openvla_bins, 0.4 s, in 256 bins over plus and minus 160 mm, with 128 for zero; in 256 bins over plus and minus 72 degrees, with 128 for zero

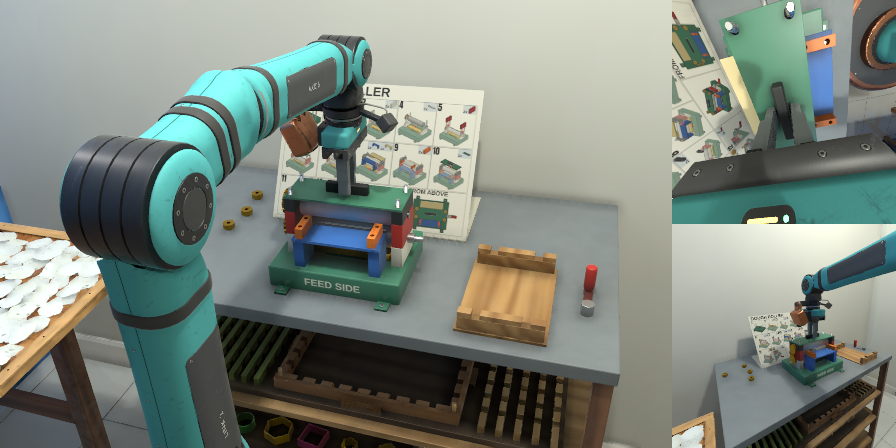R 20 -71 1225, 5 86 51, -32 49 -81, 21. Base. Camera 737, -5 -86 -50

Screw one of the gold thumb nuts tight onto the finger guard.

95 87 123 127 120 124 48 128 128 128
